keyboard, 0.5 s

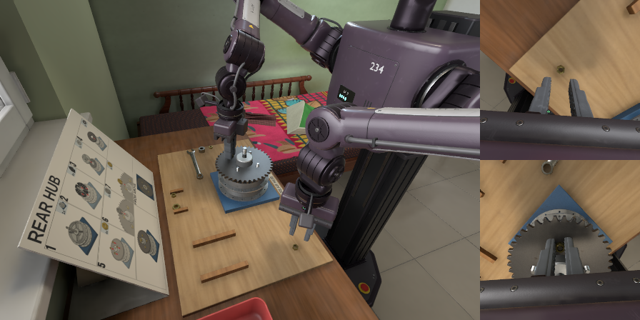R -19 419 572, 0 100 0, 36 0 93, 12. L 153 479 346, 0 100 0, -90 0 44, 24. Base. Camera 552, 1 61 79, 100 -2 0

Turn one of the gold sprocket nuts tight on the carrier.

R> d4 w3 e56 z15
